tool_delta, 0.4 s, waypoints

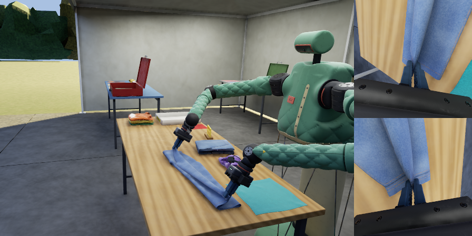R 4 598 1534, -49 86 -15, -82 -52 -26, 7. L 230 590 977, -49 86 -15, 82 52 25, 7. Base. Camera 644, 1 25 97, 100 -3 0

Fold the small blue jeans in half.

R500485504495500500499 L500531506506500500499 B500500500
